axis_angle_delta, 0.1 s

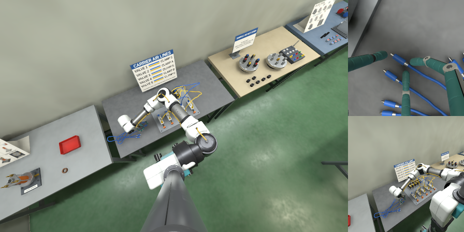R 450 87 26, 2 -27 -96, -7 96 -27, 40, tips 0 -47 200, 14 8 202, -14 8 201. Base. Head -28 69. Camera 27 -28 1141, 32 -17 -93, -46 -89 0

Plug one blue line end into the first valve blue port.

position: -1.7 0.4 2.1; rotation: 0.02 0.03 -1.00 3.5; gripper: 4.1; thumb: 0.0 0.0 0.0; index: 0.0 0.0 0.0; middle: 0.0 0.0 0.0
base: 0.0 0.0 0.0
